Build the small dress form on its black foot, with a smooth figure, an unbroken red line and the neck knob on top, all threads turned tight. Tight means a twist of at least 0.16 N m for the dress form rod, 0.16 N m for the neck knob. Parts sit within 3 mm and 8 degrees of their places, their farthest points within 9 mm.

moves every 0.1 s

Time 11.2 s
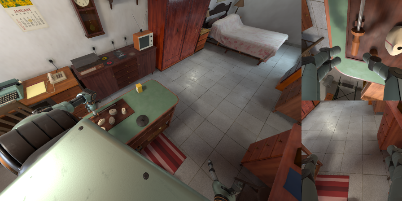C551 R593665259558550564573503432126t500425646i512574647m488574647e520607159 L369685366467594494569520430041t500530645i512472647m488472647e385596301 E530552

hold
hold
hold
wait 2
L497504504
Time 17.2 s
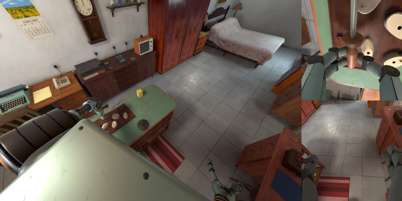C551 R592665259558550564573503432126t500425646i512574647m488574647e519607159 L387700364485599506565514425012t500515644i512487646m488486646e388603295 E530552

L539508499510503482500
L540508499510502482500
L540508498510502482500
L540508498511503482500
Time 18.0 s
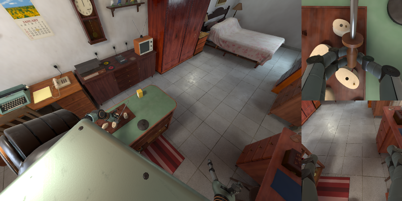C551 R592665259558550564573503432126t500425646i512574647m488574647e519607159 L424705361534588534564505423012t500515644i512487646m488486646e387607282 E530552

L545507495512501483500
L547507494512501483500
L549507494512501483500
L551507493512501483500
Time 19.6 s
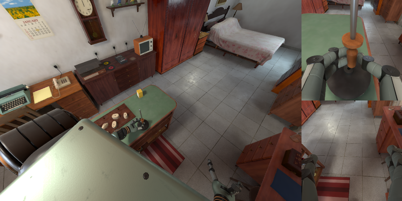C551 R592665259558550564573503432126t500425646i512574647m488574647e518607160 L476707355570538561565502424011t500515644i512488646m488486646e418628270 E530552

L497506503498500501500
L497507503498500501500
L498507503499500502500
L499508502
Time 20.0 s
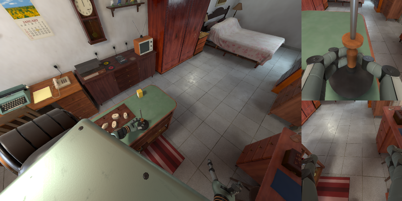C551 R592665259558550564573503432126t500425646i512574647m488574647e518607160 L476709356569540560565502424011t500515644i512488646m488486646e419628271 E530552

L499509500
L499509500
L500508501
L500507501
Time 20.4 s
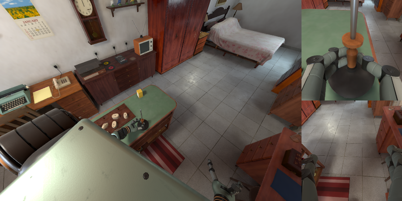C551 R592665259558550564573503432126t500425646i512574647m488574647e518607160 L476711356569540561565502424011t500515644i512488646m488486646e420629273 E530552

L499505500
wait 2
Lt500484493i500512495m500513495
Lt500501500i500501500m500501500
L499504500t500501500i500499500m500499500
L499503500t500502500i500498500m500498500
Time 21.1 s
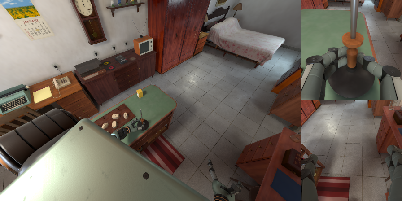C551 R592665260558550564573503432126t500425646i512574647m488574647e518607160 L476711356569540561565502424015t500518645i512486646m488485647e421629273 E530552

L498501498t500503500i500497500m500497500
L495499496t500508500i500490500m500491500
L491497492500502501500t500510501i500486500m500489500
L488496488501503503500i500489500
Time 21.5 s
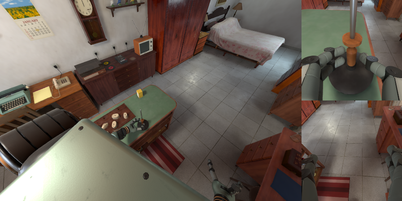C551 R592665259558550564573503432126t500425646i512574647m488574647e518607160 L474710354569541560565503424030t500524645i512477647m488477647e417628271 E530552

L489498483501508508500i500495500m500495500
L491502480502513513500
L496506480503517517500
L500509482504519520500
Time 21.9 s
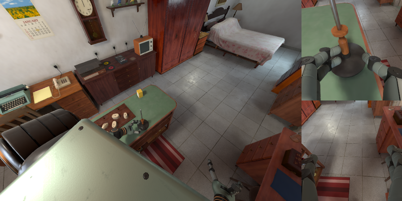C551 R592665259558550564573503432126t500425646i512574647m488574647e518607160 L471709346570551550550515415039t500528646i512472647m488472647e411625266 E530552

L504508485504519520500
L505507488505519520500
L506506490505519520500
L508504492505520520500
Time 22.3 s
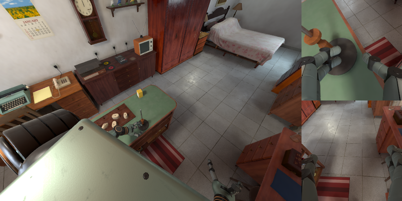C551 R592665259558550564573503432126t500425646i512574647m488574647e518607160 L473711341565566538523530407039t500528646i512472647m488472647e409624264 E530552

L509503494506521522500
L509502497507523524500
L509502499508525526500
L508501502508525528500
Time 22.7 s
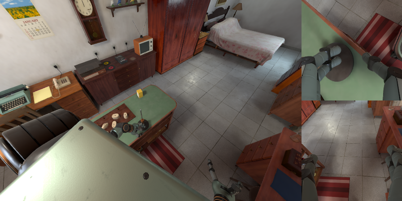C551 R592665259558550564573503432126t500425646i512574647m488574647e518607160 L478711338549583525478540411039t500528646i512472647m488472647e414626264 E530552

L506501506508526529500
L505500510508525529500
L503500512508526530500
L502499513508525530500
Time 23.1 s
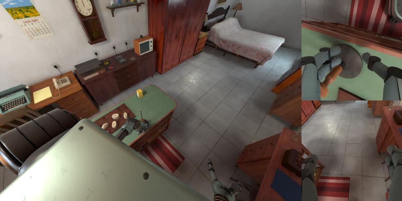C551 R592665259558550564573503432126t500425646i512574647m488574647e518607160 L480711341524594523439533428039t500528646i512472647m488472647e428630264 E530552

L501499514509524529500
L500500515508522527500
L498501515506517523500
L496501517505512517500t500495500i500505500m500505500
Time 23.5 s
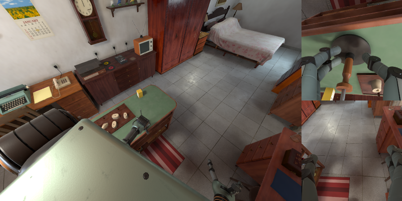C551 R592665260558550564573503432126t500425646i512574647m488574647e518607160 L479710348492595531410507458039t500528646i512472647m488472647e442632266 E530552

L494503518503508509500
L493504518502504504500t500494500i500505500m500505500
L493504515t500495500i500505500m500505500
L495502511500500500500t500495500i500505500m500505500
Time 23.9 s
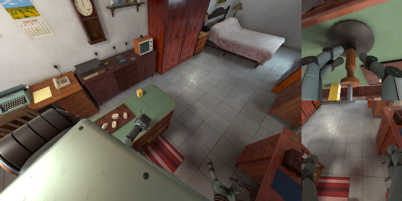C551 R592665259558550564573503432126t500425646i512574647m488574647e518607160 L477711354486593535407499464027t500522646i512478647m488478647e444632271 E530552

L497502506t500495500i500505500m500505500
Lt500495500i500505500m500505500
Lt500495500i500505500m500505500
Lt500495500i500505500m500505500
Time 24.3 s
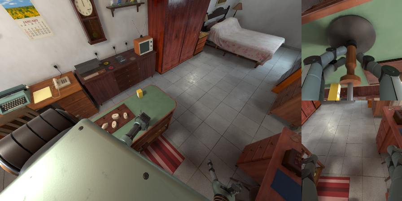C551 R592665259558550564573503432126t500425646i512574647m488574647e518607160 L476711356486593535407499464016t500517646i512483647m488484647e444632272 E530552

Lt500499500i500505500m500505500
Li500501500m500505500
L499502500500504500500t500497499i500502499m500501499
L498502500500517500500t500492497i500505498m500503498
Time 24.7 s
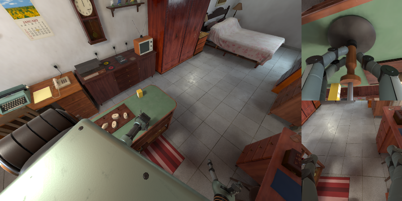C551 R592665259558550564573503432126t500425646i512574647m488574647e518607160 L476711356487593535406499466013t500516646i512485647m488487647e444632272 E530552

L497502501500531500500t500488495i500507497m500505497
L496502501500542500500t500489496
L497502501500547499500m500506498
L497501501500549499500t500491497
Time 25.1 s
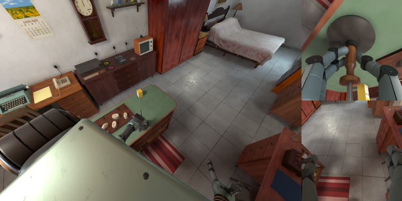C551 R592665260558550564573503432126t500425646i512574647m488574647e518607160 L476711356503593537400499510011t500514645i512486646m488487646e433631271 E530552

L497501502500550500500
L498502502500549500500
L498502502500550500500
L498502502500549500500t500490496i500508497m500507497
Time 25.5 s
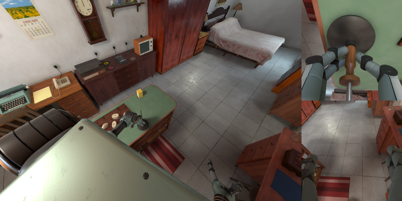C551 R592665259558550564573503432126t500425646i512574647m488574647e518607160 L476711357528593524436499577011t500514646i512486646m488487646e424629278 E530552

L499502502500547500500t500492497i500507498m500506498
L499502502500541500500t500491496i500508497
L499501502500530500500t500495498i500504499m500503499
L499501501500517500500t500499500i500501500m500501500
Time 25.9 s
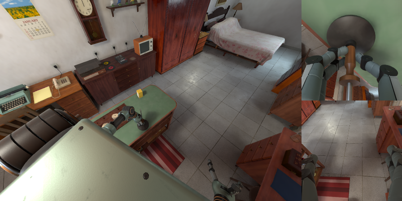C551 R592665259558550564573503432126t500425646i512574647m488574647e518607159 L476711357537593505488499599011t500514646i512486647m488487646e424627288 E530552

L499502500500501500500t500501500i500498500m500498500
R496500502 L499502499500484500500t500503500i500497500m500497500
L499502498500469500500t500504500i500496500m500496500
L499502498500460500500t500505500i500495500m500496500
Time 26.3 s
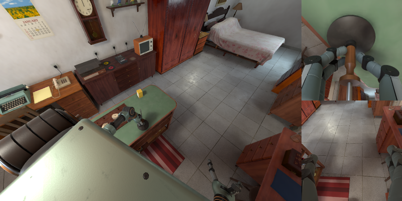C551 R592665259558550564573503432126t500425646i512574647m488574647e518607160 L476711357535593511471499596017t500517646i512483647m488484647e423628285 E530552

L500502497500454500500i500498500
L501502498500452499500
L501502498500452499500
L501502499500452500500
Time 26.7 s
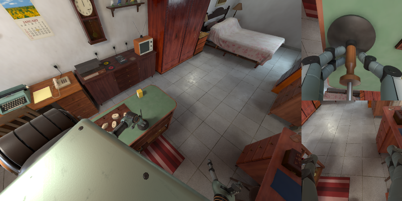C551 R592665260558550564573503432126t500425646i512574647m488574647e518607160 L476711356521593531418500558023t500521646i512480647m488481647e426630274 E530552

L501502499500451500500
L502501500500450500500
L502501500500449500500
L502502500500448500500
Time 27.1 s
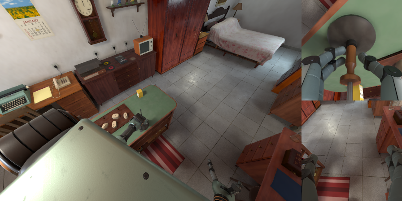C551 R592665260558550564573503432126t500425646i512574647m488574647e518607160 L476711356496593537400500491023t500521646i512481647m488481647e438632271 E530552

L502502501500445500500
L503502502500442500500
L502502502500441500500
L502501502500439500500
